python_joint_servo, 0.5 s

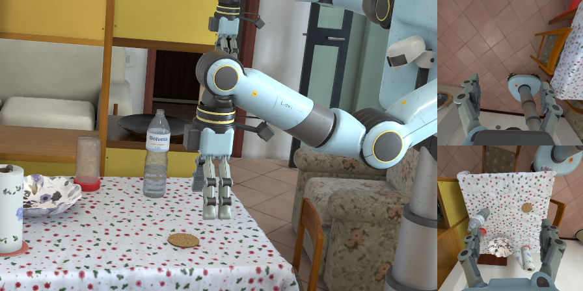R joints 0 91 104 91 -89 14, 369 -539 457, 0 0 -100, 0 100 0, 104. L joints 53 0 62 0 -115 0, 615 241 377, 0 0 -100, 0 -100 0, 104. Torso joints 545. Camera 959 1350 838, -29 -91 -29, -96 27 10
right.servo_j([-0.005, 1.593, 1.809, 1.588, -1.550, 0.238])
right.gripper.move(0.104)
left.servo_j([0.930, 0.000, 1.086, 0.000, -2.004, 0.000])
left.gripper.move(0.104)
torso.move(0.545)

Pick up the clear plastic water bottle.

right.servo_j([0.043, 1.503, 1.666, 1.559, -1.488, 0.085])
left.servo_j([0.931, -0.001, 1.081, -0.002, -2.001, 0.000])
